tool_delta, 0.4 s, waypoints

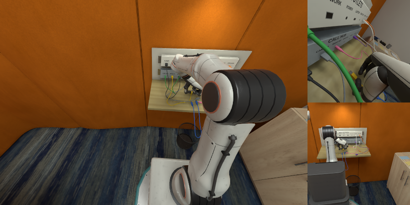R 285 527 561, 3 100 4, 100 -3 -2, 4, tips 25 49 152, 26 87 154, 9 61 101, -14 58 89, -30 56 81. Base. Camera 1418, 0 74 67, 100 0 0

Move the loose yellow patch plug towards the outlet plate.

R475500494500500490500t500500502i500497502m500500505r500499505l500499504 B500500500
